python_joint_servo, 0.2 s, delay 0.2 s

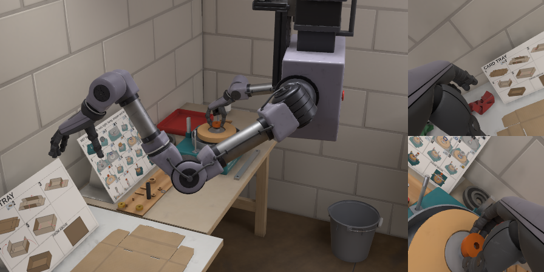R joints -11 57 89 50 -43 13, 440 -605 174, -1 0 -100, 99 -17 -1, 34, tips 14 22 124, 23 70 125, 5 71 125, -12 41 57, -27 39 52. L joints 54 27 96 28 -112 3, 592 425 527, 0 0 -100, -100 0 0, 96, tips 15 12 123, 26 -105 124, 5 -106 125, -16 -106 122, -40 -102 103. Torso joints 663. Base. Camera -54 1637 1202, 22 -88 -43, -97 -23 -1
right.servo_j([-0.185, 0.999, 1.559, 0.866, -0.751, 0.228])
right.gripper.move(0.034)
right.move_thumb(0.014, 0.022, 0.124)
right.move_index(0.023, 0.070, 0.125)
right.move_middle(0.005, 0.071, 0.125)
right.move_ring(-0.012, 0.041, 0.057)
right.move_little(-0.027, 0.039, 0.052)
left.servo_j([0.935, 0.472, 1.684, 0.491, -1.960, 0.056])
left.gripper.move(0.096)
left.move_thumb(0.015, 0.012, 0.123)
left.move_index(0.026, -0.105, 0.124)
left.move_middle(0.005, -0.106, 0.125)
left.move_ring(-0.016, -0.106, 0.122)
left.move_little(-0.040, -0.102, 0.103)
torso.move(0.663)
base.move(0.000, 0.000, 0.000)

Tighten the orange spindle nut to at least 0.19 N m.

right.servo_j([-0.032, 0.739, 1.563, 0.177, -1.186, 1.082])
right.gripper.move(0.019)
right.move_thumb(0.016, 0.036, 0.121)
right.move_index(0.023, 0.064, 0.124)
right.move_middle(0.005, 0.065, 0.123)
right.move_ring(-0.012, 0.043, 0.056)
right.move_little(-0.027, 0.040, 0.051)
left.servo_j([0.937, 0.471, 1.682, 0.489, -1.960, 0.055])
